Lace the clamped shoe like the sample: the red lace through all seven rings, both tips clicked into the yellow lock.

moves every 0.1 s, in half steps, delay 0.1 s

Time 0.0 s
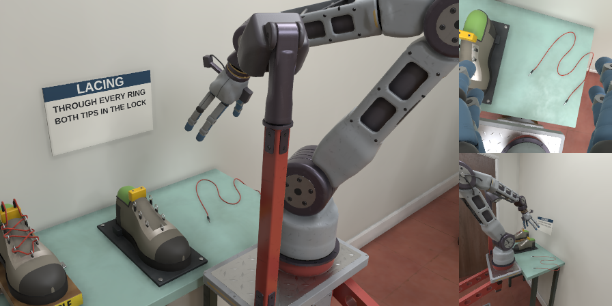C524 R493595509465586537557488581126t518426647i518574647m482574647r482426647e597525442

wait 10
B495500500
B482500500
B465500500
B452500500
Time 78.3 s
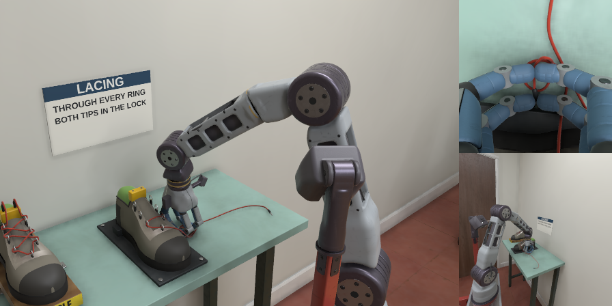C524 R472673505502599513573507432000t518493632i518506632m482509631r482491631e546564464

Rt500503499i500496499
Rt500505496i500492495m500494497r500507497
hold
Rm500494497
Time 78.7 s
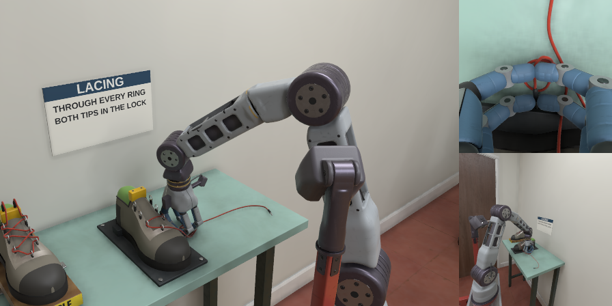C524 R472673505502599513573507432000t518493632i518506632m482509630r482492630e546564464

Rt500506496i500491494m500494497r500506497
Rm500493496r500507496
Rt500507495i500490493m500492496r500508496
Ri500489492m500491495r500509495
Rt500508494i500488492m500490495
Ri500487491m500489494r500510494
R500498500t500509494r500511494
R500492500t500509493i500486490m500488493r500512493
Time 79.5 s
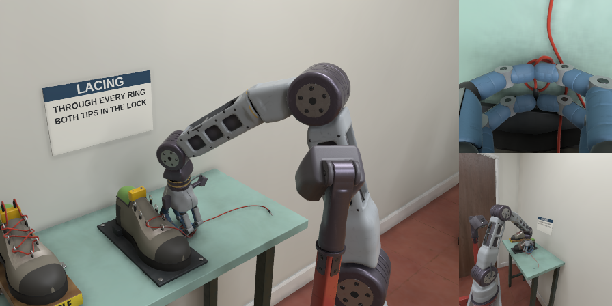C524 R472673505502599513573507432000t518493632i518506632m482509630r482492630e546564464

R500486500t500510493i500485490m500487493
R500480500i500484489m500486492r500513492
R500478500t500511492m500486491r500514491
R500478500i500483488m500485490r500515490
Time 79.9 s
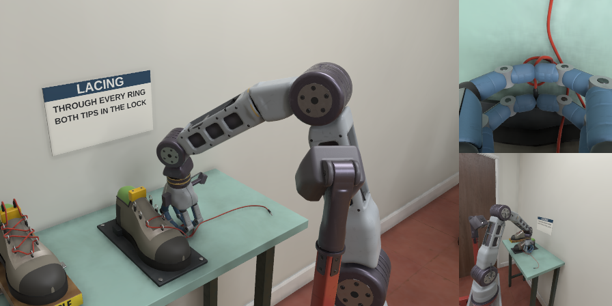C524 R472670505502599513573507432000t518493632i518506632m482508631r482492631e548564463

R500484500t500512491i500482487r500516489
Ri500481486m500484489
Rt500513491m500483489r500517489
Rt500513490i500480485m500482488r500518488
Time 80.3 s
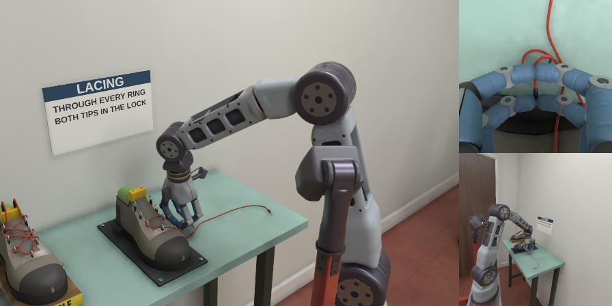C524 R472668505502599513573507432000t518493632i518506632m482508631r482492631e549564463

Rt500514490i500479484m500482487r500519487
Rt500514489m500481486r500519486
Rt500515489i500478483m500480486r500520486
Rt500515488i500477482m500479485r500521485
Rr500521484
Ri500476481
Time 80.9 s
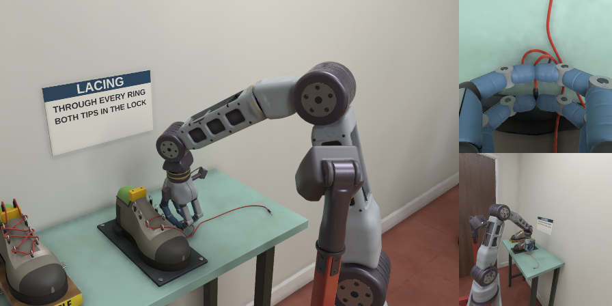C524 R472668505502599513573507432000t518494632i518506632m482508630r482492631e549564463

Rt500516488r500522484
hold
hold
Rm500478484
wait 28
R501490504496514501500
R505480507492528503500
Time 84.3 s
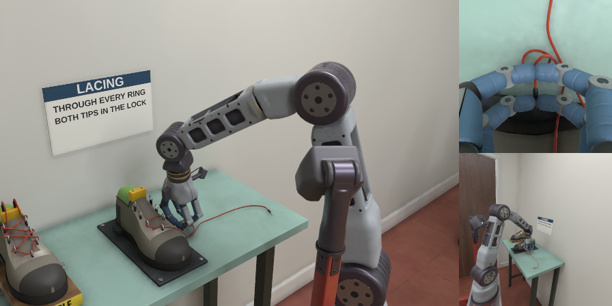C524 R472667505502599512571507430000t518494632i518506632m482508630r482492631e549564463

R506468511491546505500
R510462511489560506500
R512458515489570506500
R514460516489576506500
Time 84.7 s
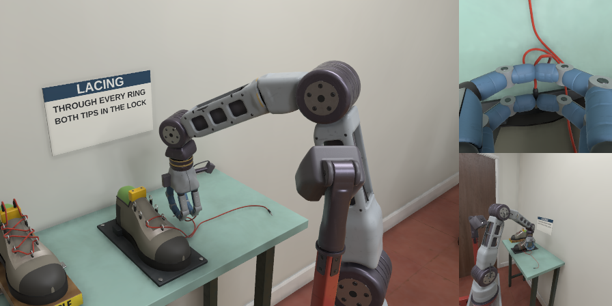C524 R474660507501600504538503408000t518494632i518506632m482508630r482492631e551563464

R517466517491578505500
R519472517493578505500
R519476517496578501500
R519478517498580501500
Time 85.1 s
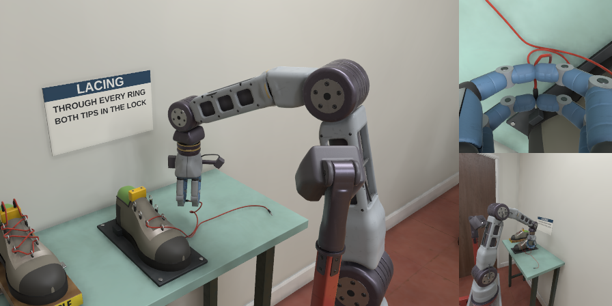C524 R478654510499600499484498401000t518494632i518506632m482508630r482492631e555562464

R519482517497580499500
R521486516497580499500
R521488516499578498500
R520490514499578498500
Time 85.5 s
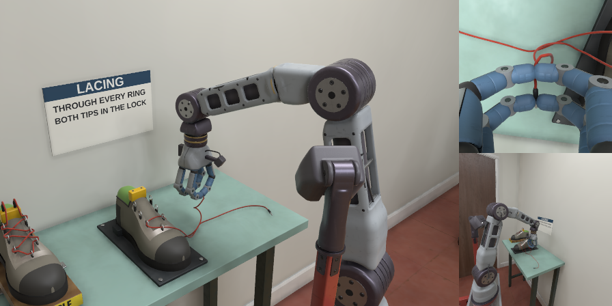C524 R482650513498600498434497425000t518494632i518506632m482508630r482492631e558562464

R520492514499580498500
R522492514499580498500
R522494514499580498500
R522496514499580498500
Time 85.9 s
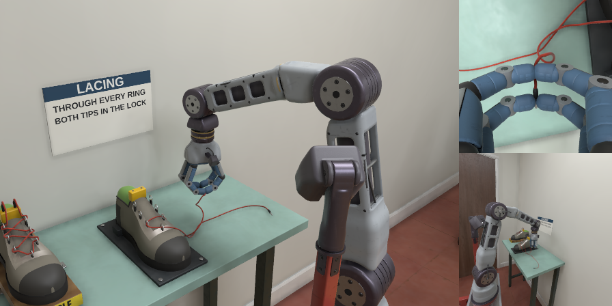C524 R486649516499600498404498472000t518494632i518506632m482508630r482492631e560561463

R521498512499580498500
R520498510500580500500
R520498510500580500500
R519500510499578498500
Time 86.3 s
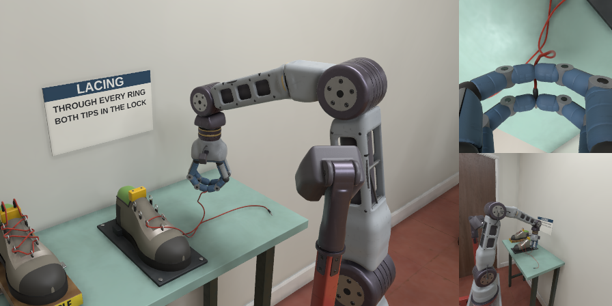C524 R490648518498600498404499528000t518494632i518506632m482508630r482492631e562561462

R518502509499578498500
R516502509499580498500
R515500507499580498500
R513504506499580498500
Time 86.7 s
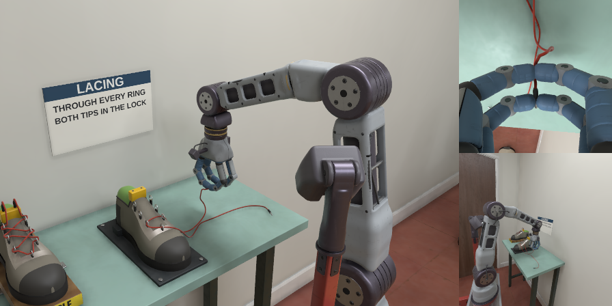C524 R494649520498600498433500574000t518494632i518506632m482508630r482492631e563560462

R512504504499580498500
R510504505499580498500
R507506508499578498500
R505508509499578498500
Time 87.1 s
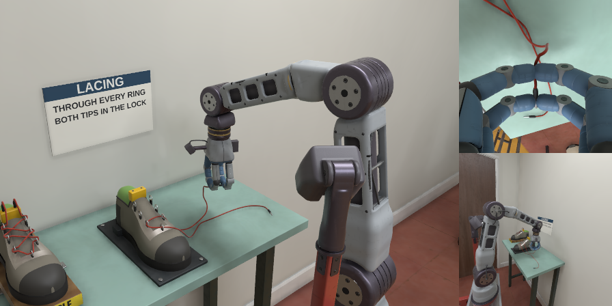C524 R496649521499600498483502599000t518494632i518506632m482508630r482492631e564560462

R501510510500580500500
R500510511500580500500
R496512514499580498500
R493512517499580498500
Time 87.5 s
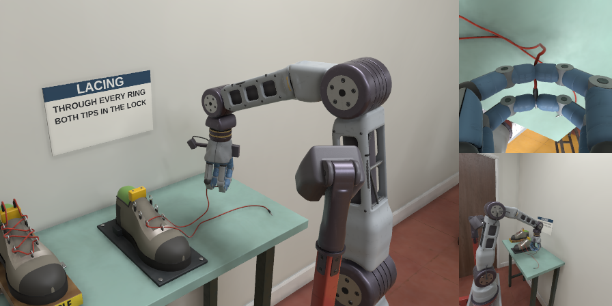C524 R496652524498600498538502592000t518494632i518506632m482508630r482492631e563561464

R491514518499580498500
R491514516500578500500
R487518517500578500500
R484518521502580499500
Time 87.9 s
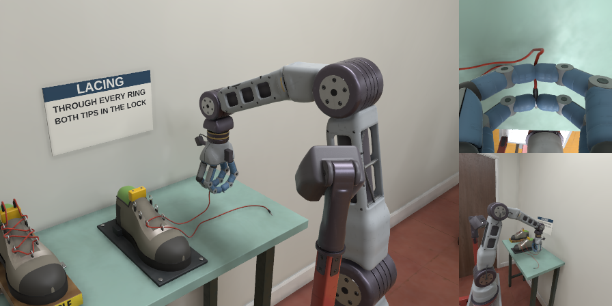C524 R494655527498600498581503558000t518494632i518506632m482508630r482492631e560562467

R478520523504580499500
R474522522504580499500
R468526522504580501500
R462530520506578500500
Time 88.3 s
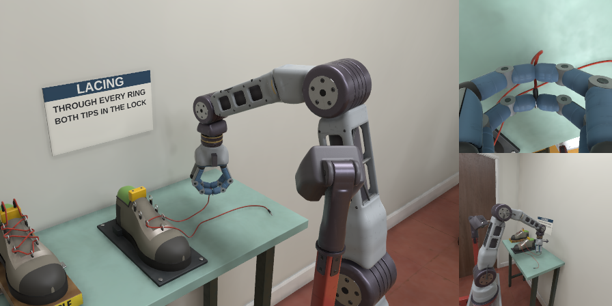C524 R489659532499600501600501506000t518494632i518506632m482508630r482492631e554564471

R459538504506570500500
R459546485506558500500
R466548465504536499500
R473544454
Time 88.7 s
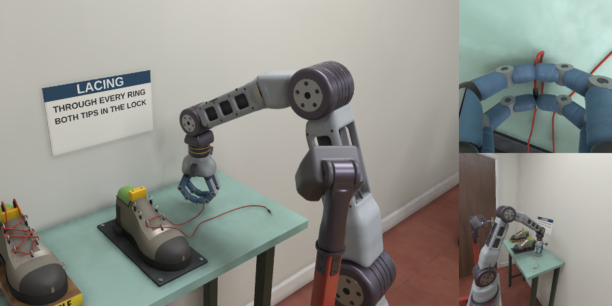C524 R481668530501600505594501466000t518494632i518506632m482508630r482492631e547566474

R483536457
R488526466
R494512483
hold
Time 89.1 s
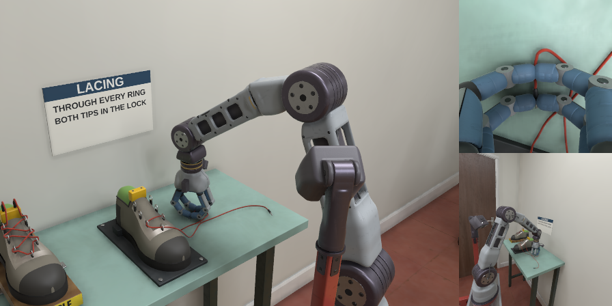C524 R478674523501600505594500465000t518494632i518506632m482508630r482492631e545566473

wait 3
Rt500515488i500477482m500479485r500521484
Rt500507492i500486488m500488490r500513490
Rt500493497i500504496m500503497r500497497
Rt500485500i500515499m500513500r500487500
